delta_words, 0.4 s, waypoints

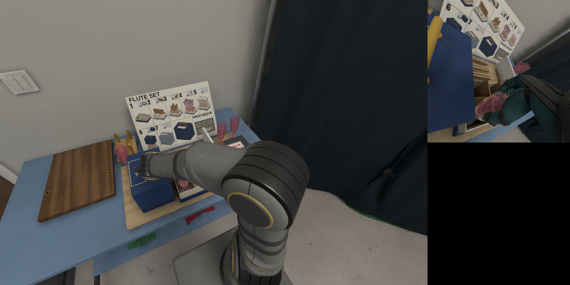R -125 542 377, 2 100 1, 35 -2 94, 41, tips 14 12 105, 18 64 105, 3 67 106. Base. Camera 1512, 0 71 71, 100 0 0

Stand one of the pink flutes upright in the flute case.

R right 2 up 16 near 1 open 13t500492500i500511500m500509500 B500500500
